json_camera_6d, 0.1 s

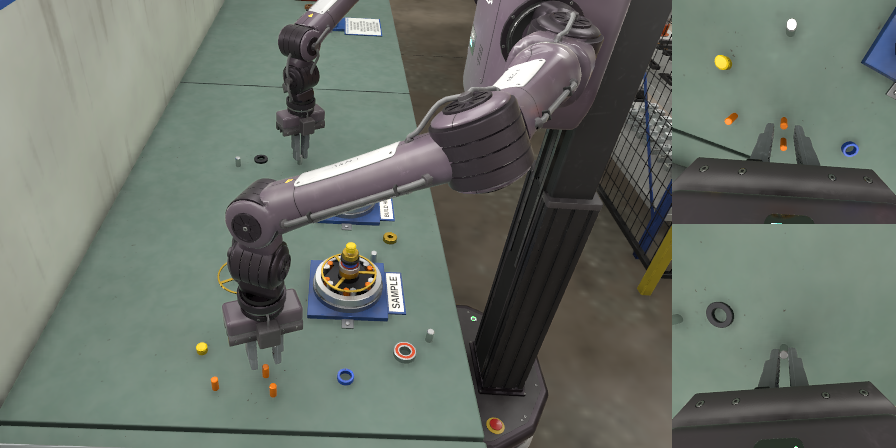R -90 -177 1385, -5 78 62, 87 -27 41, 11. L -113 212 869, -5 78 62, 94 -17 29, 27. Base. Camera 762, 5 -78 -62
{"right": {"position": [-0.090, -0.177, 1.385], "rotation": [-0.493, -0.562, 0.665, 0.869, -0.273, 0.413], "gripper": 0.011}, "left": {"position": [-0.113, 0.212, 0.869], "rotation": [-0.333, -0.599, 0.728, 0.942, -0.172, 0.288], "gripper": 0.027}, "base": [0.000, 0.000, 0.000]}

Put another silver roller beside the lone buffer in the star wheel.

{"right": {"position": [-0.085, -0.182, 1.366], "rotation": [-0.492, -0.562, 0.665, 0.869, -0.272, 0.414], "gripper": 0.008}, "left": {"position": [-0.112, 0.212, 0.869], "rotation": [-0.332, -0.599, 0.728, 0.942, -0.172, 0.288], "gripper": 0.027}, "base": [0.000, 0.000, 0.000]}
